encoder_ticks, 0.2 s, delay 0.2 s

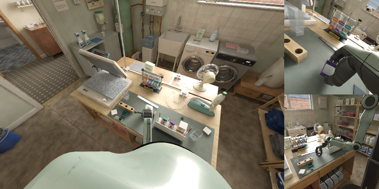R joints -30 0 95 -3 -58 22, 523 272 52, -3 17 -99, 98 21 0, 52, tips 20 19 149, 30 90 150, 8 90 150, -14 50 71. Torso joints 830. Base. Camera 95 40 944, 54 33 -78, 53 -85 0
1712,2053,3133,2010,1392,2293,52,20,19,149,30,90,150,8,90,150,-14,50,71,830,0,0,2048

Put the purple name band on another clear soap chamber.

1695,2068,3132,1996,1376,2315,37,21,36,147,30,82,149,8,82,148,-14,50,68,830,0,0,2048
